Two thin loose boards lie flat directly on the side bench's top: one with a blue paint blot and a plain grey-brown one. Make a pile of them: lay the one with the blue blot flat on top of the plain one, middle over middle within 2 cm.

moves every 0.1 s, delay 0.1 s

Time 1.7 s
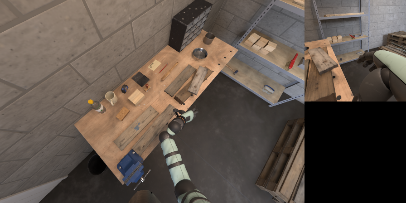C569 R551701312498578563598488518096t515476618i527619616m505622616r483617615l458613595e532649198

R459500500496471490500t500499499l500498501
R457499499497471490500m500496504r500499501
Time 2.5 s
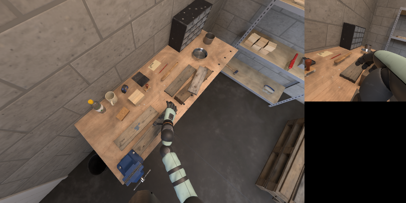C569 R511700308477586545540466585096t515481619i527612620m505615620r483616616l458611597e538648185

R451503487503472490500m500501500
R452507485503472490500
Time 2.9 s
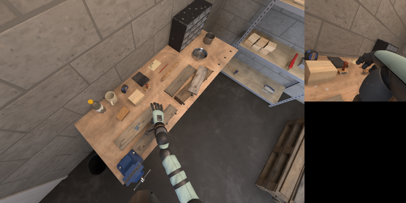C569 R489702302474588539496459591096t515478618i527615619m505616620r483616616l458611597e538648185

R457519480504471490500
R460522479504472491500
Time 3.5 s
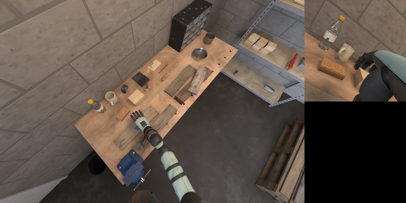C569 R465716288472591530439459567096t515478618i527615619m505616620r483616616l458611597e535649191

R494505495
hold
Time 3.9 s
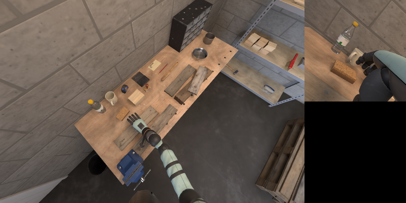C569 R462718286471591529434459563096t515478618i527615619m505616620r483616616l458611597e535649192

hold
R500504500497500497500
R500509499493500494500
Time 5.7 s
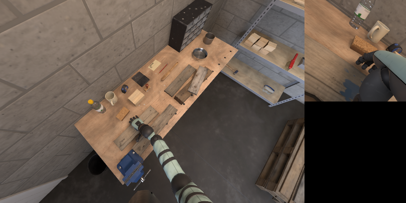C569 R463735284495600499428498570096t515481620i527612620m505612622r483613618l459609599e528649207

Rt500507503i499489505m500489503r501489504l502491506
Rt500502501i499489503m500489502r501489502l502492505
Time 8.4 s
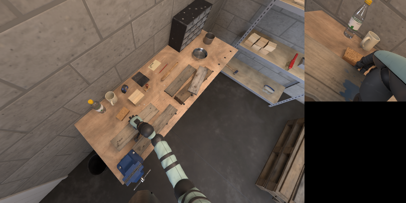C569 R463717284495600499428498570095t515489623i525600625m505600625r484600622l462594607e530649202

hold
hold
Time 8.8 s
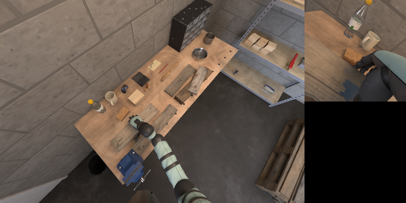C569 R463717284495600498428498570095t515489623i525600625m505600625r484600622l462594607e531649202

B501478500
B501470500
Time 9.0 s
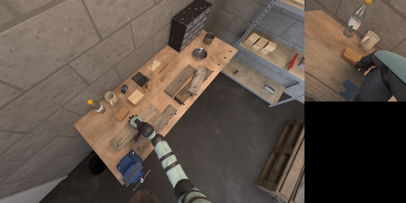C568 R470715287495600498427498569095t515489623i525600625m505600625r484600622l462594607e539647207

B501462500
B501455499
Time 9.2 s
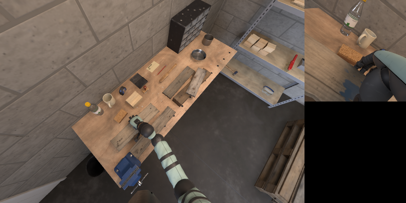C569 R469717286495600499428498569095t515489623i525600625m505600625r484600622l462594607e539648205

B501449499
B502443500
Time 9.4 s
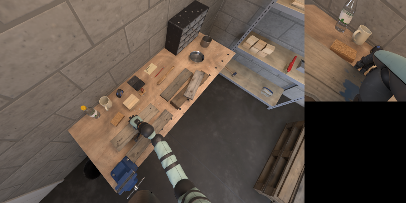C569 R470716285495600499427498569095t515489623i525600625m505600625r484600622l462594607e540648206

B502438500
B502435500
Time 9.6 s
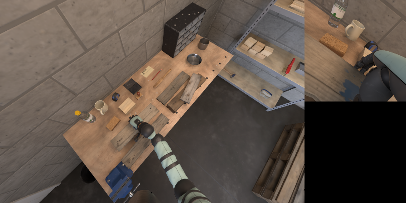C569 R470717287495600499428498570095t515489623i525600625m505600625r484600622l462594607e540649207

B502433499
B502432499
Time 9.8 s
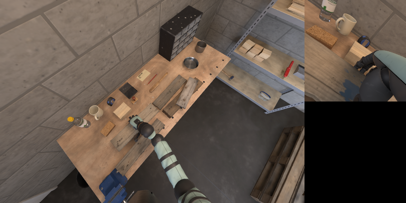C570 R470717289495600499428498569095t515489623i525600625m505600625r484600622l462594607e540649209

B502431500
B501432500
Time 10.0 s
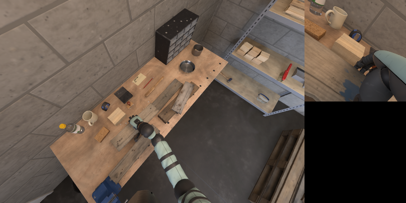C568 R470718291495600499427498569095t515489623i525600625m505600625r484600622l462594607e541650212

B501433499
B502437499
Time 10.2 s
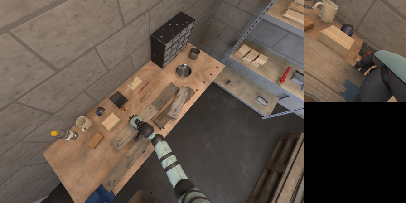C568 R474716293495600499428498570095t515489623i525600625m505600625r484600622l462594607e543648213

B502441500
B502446500
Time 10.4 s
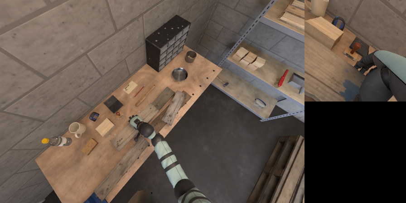C569 R470718288495600499428498570095t515489623i525600625m505600625r484600622l462594607e540650208

B501452500
R499499500 B501459500
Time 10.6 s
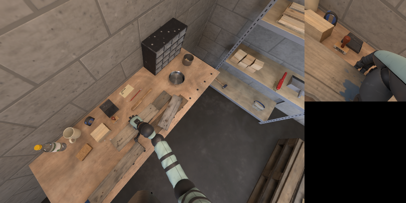C569 R472717290495600499428498569095t515489623i525600625m505600625r484600622l462594607e541649209

B501466500
Rt500529504i499483503r500495501 B501474499
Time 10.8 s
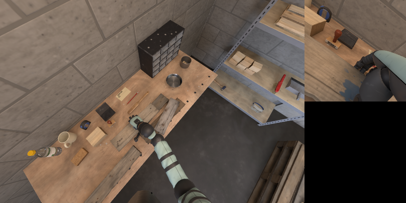C569 R471717289495600498428498569095t515489623i525600625m505600625r484600622l462594607e540649207

B500483500
B500492500
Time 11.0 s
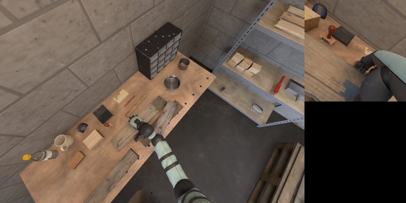C569 R470718286495600498428498569096t515489623i525600626m505600625r484600622l462594607e538649204

Ri499483502r500496501
hold
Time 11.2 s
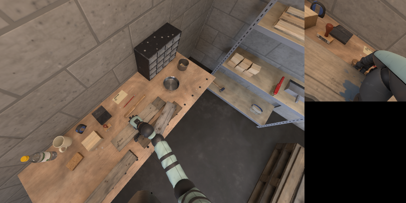C569 R467717287495600498428498569096t514489623i525600626m505600625r484600622l462594607e534649205

hold
hold
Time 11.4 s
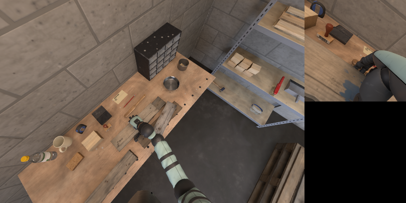C569 R466717287495600498428498569096t514489623i525599626m505600625r484600622l462594607e534649205

R501499502t502529503i499483502r499496501
R508500510
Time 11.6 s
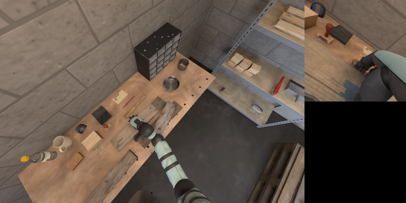C569 R466717287495600498428498569096t514489623i525599626m505600625r484600622l462594607e534649205

R516500520500499500500i499483502r499496500
R524501529500498500500i499483503r499497500
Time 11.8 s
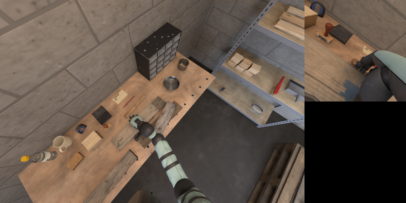C569 R469718290495600498428498569095t514489623i525599626m505600625r484600622l462594607e534649207

R529504535500497500500
R530508535500497500500t502528504i499482503m500491501r499495501
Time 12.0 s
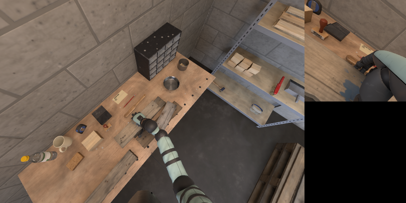C569 R474718297495600498426498568095t515490623i525600626m505600625r484600622l462594607e532649213

R526511531500497500500
R520515523
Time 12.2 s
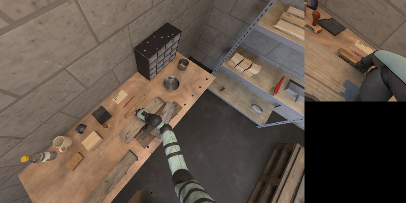C569 R481721304495600498425497566096t515489623i525600626m505600625r484600622l462594607e532648219

R513516517i499483502m500492500r499496501
R507516508i499483502r499497500
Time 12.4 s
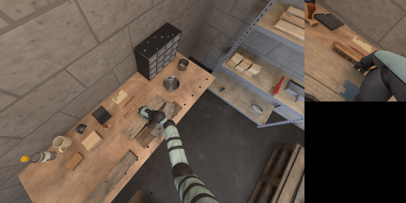C569 R485724309495600498424498565096t515489623i525599626m505599626r485600622l462594607e532647224

R503513503t502529504i499483502r499497500
R500508500i499483502r499497500
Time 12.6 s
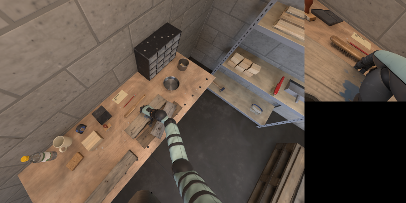C569 R486728310495600498424498565096t515489623i525599626m505599626r484600622l462594607e532646226

R499504501i499483502r499496501
Ri499483502r499496501
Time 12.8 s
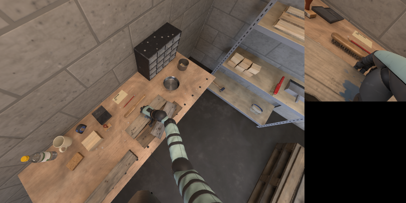C569 R486730310495600498424498565096t515489623i525599626m505599626r484600622l462594607e532646227

Ri499483502r499496501
Ri499484502r499496501
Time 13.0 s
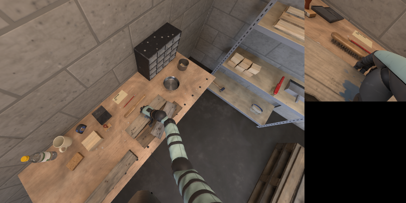C569 R486730310495600498424498565096t515489623i525599626m505599625r484600622l462594607e532646227

Ri499484502r499496501
Ri499484502r499497500
Ri499483502r499497500
Ri499483502r499497500
R500500500t503529503i499483502r499496501
Ri499483502r499495501
Ri499483502r499495501
Ri499483502r499496501
Ri499483502r499496501
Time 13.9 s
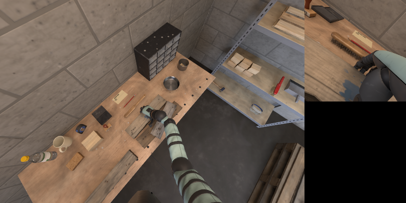C569 R486730310495600499424497565096t515489623i525600626m505600625r484600622l462594607e532646227

R500501499t501514503i500492502m500496500r499498500
Rt500499500i500499500m500499500r500499500
Ri500501500m500501500r500501500l500501500
hold
Rt500501500i500501500m500501500r500501500l500501500
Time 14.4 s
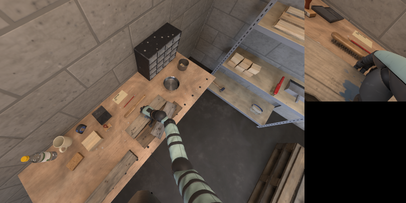C569 R486730310495600498424497565096t515486622i525601625m505601625r484601622l462595607e532646226

R500500500t501500500m500501500r500501500l500501499
Rt500496499i500503499m500505500r500505500l499504498
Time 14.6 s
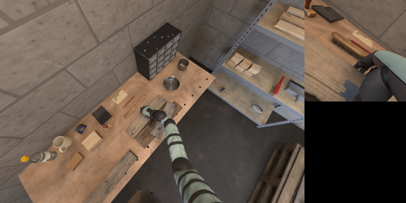C569 R486730310495600498424498565096t515487622i526602625m505602625r484601622l462595607e532646227

Rt500494498i501508497m500508499r499508498l499506497
Rt500492496i501511495m500511496r499511496l498508496
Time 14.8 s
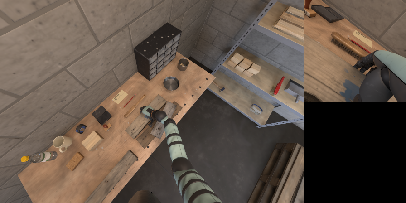C569 R486730310495600498424498565096t515483621i526605624m505606625r484606622l461597606e532646227

Rt500493496i501511494m500511494r499511494l497512492
Rm500508494
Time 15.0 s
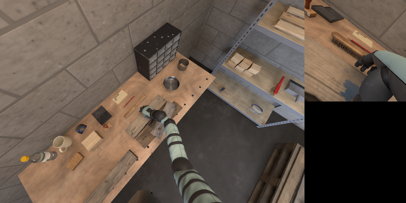C569 R486730310495600498424498565096t515479619i527613621m505613622r483613618l460603603e532646227

Rm500505497r500504497
R500494500i500502499
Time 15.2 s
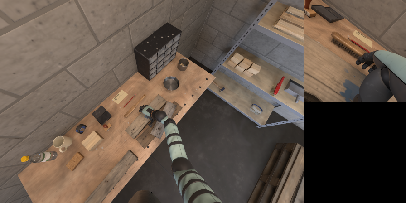C569 R486730310495600498424498565096t515477618i527616618m505617619r483616616l459606601e532646227

R500484500r500501499l499504497
R500472499502500501500
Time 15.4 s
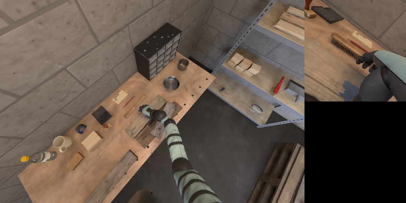C569 R486727310495600498424498565096t515476617i527617618m505618619r483617615l459607600e532647225

R501462498506500502500
R503460493509500504500l499503497
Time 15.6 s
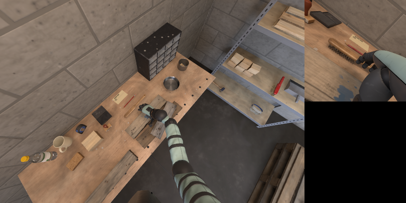C569 R486719310494600503424494565096t515476617i527617618m505618619r483617615l459608599e533648220

R506462487512500506500l499503497
R509467480513500507500
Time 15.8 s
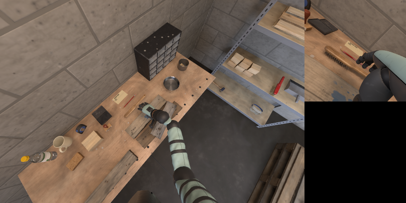C569 R487710308490599511425485564096t515476617i527617618m505618619r483617615l459608599e534649212

R512472474514500507500
R513479472513500506500
